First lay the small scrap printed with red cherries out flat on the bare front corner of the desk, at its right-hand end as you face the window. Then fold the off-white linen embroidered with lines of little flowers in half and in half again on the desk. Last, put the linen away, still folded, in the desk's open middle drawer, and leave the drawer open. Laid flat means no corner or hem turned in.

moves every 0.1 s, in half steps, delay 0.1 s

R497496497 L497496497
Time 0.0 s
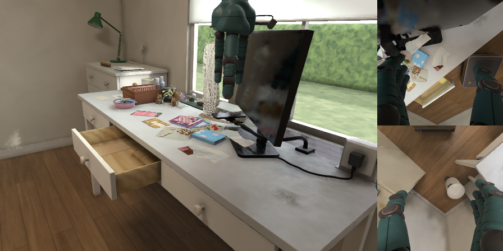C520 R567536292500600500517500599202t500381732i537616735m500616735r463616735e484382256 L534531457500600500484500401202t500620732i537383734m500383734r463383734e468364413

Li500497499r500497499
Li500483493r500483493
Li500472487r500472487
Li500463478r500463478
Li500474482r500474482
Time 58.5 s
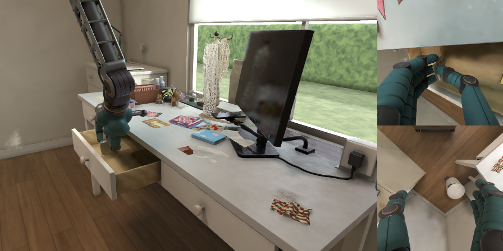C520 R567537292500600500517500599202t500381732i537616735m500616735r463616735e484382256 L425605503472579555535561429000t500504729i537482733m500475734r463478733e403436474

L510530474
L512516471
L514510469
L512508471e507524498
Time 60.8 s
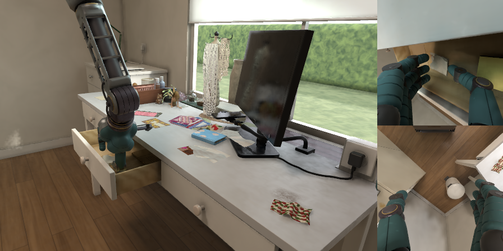C520 R567536292500600500517500599202t500381732i537616735m500616735r463616735e485382256 L431612491473579555534562429060t500541731i537454735m500453735r463453735e409447473

L507472477t500511501
L505450483t500505500e501470501
Re503506503 L504426490499498499500t500500499e492442503
L497406497488498495500t500498500e470400500
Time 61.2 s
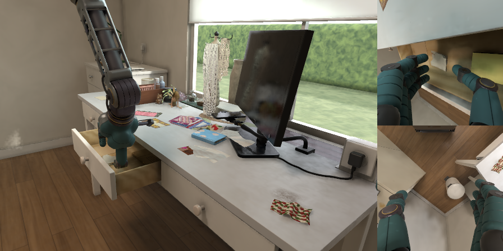C520 R567537293500600500517500599202t500381732i537616735m500616735r463616735e485382256 L433605487473579555535562429072t500553732i537452735m500452735r463452734e410442473

L495394506480500490500e453362493
L489392512474500487500e438342483
L490396515469498486500e436340470
R499496499 L491400516468498485500e444348458
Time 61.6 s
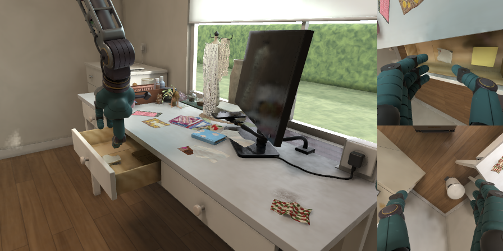C520 R567536292500600500517500599202t500381732i537616735m500616735r463616735e485382256 L432584487479588543539548421070t500551732i537452735m500452735r463452734e400415472

L492404515469500486500e459362450
L495422512477500487500e475398456
L498446509484500491500e487438470
L496474505
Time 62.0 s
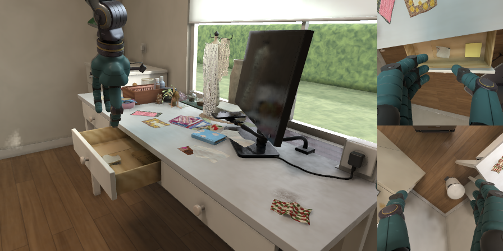C520 R567536292500600500517500599202t500381732i537616735m500616735r463616735e485382256 L432567489488596525542528414070t500551732i537452735m500452735r463452734e391386462

L499490502
hold
R497496497
hold
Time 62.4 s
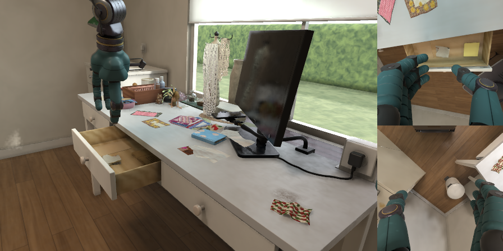C520 R567536293500600500517500599202t500381732i537616735m500616735r463616735e485382256 L432565490488597523542526413070t500551732i537452735m500452735r463452734e390382460

hold
L497496497
hold
hold
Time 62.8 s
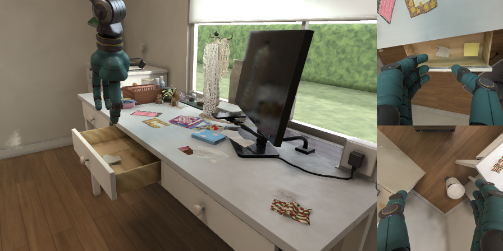C520 R567536292500600500517500599202t500381732i537616735m500616735r463616735e485382256 L432565490488596524542526413070t500551732i537452735m500452735r463452734e390382460

hold
hold
hold
hold
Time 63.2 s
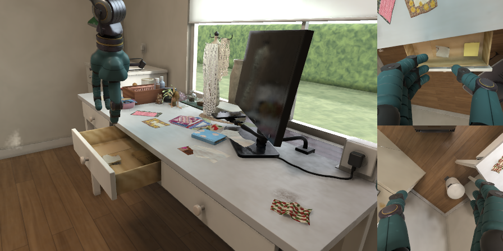C520 R567536292500600500517500599202t500381732i537616735m500616735r463616735e485382256 L432565490488596524542526413070t500551732i537452735m500452735r463452734e390382460

done
